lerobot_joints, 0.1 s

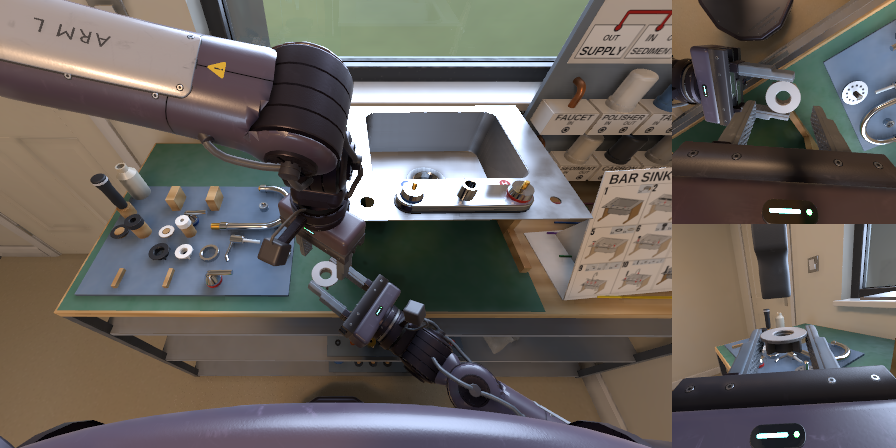R joints -15 45 -45 124 8 19 18, 359 18 185, 58 79 19, 81 -59 0, 48. L joints 124 18 -106 119 -70 25 -26, 359 19 242, 1 0 -100, 60 80 0, 63. Torso joints 762. Base. Head 0 53. Camera 127 -1 645, 60 0 -80, 0 -100 0
{"right_j1.pos": -15.5, "right_j2.pos": 44.8, "right_j3.pos": -45.2, "right_j4.pos": 124.1, "right_j5.pos": 8.2, "right_j6.pos": 19.3, "right_j7.pos": 18.3, "right_grip.pos": 44, "left_j1.pos": 123.6, "left_j2.pos": 18.2, "left_j3.pos": -105.8, "left_j4.pos": 119.1, "left_j5.pos": -69.9, "left_j6.pos": 24.9, "left_j7.pos": -25.7, "left_grip.pos": 57, "t1.pos": 762.1, "forward.pos": 0.0, "left.pos": 0.0, "turn_left.pos": 0.0, "pan.pos": 0.0, "tilt.pos": 53.0}

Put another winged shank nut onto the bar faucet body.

{"right_j1.pos": -15.4, "right_j2.pos": 44.8, "right_j3.pos": -45.2, "right_j4.pos": 124.1, "right_j5.pos": 8.2, "right_j6.pos": 19.3, "right_j7.pos": 18.3, "right_grip.pos": 35, "left_j1.pos": 123.7, "left_j2.pos": 18.0, "left_j3.pos": -105.6, "left_j4.pos": 118.6, "left_j5.pos": -70.2, "left_j6.pos": 25.4, "left_j7.pos": -25.9, "left_grip.pos": 57, "t1.pos": 762.1, "forward.pos": 0.0, "left.pos": 0.0, "turn_left.pos": 0.0, "pan.pos": 0.1, "tilt.pos": 52.9}
